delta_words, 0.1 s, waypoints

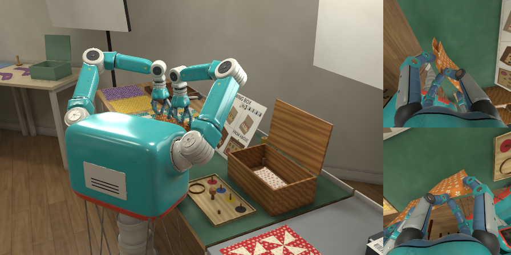R -66 620 1496, 0 100 1, -61 1 -79, 0, tips 0 -3 121, 47 0 127, 0 10 120, -76 0 122. L -166 620 1610, 0 100 0, 61 0 79, 0, tips 0 -2 121, 37 0 123, 0 -15 121, -75 0 122. Base. Camera 825, -1 40 92, 100 3 0

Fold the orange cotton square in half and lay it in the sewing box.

R right 0 tipaway 0t500508495i499500500m500486492r500500500 L right 0t500491493i500500500m500513493r500500500 B499502475
